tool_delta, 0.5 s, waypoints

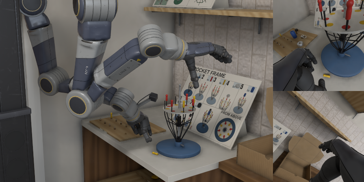R 216 220 1126, 50 82 28, 72 -57 39, 96, tips 15 -12 123, 21 106 124, 4 106 125, -13 107 122, -28 104 102. L 55 533 1389, 40 92 -3, -7 0 -100, 28, tips 16 -16 109, 16 -75 108, 7 -43 75, -10 -40 66, -22 -39 59. Base. Camera 597, 0 24 97, 100 0 0

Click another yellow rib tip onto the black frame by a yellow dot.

R500500500500500500500 L494500517500500500480t501486497i502512500r500501500l500500500 B500500500
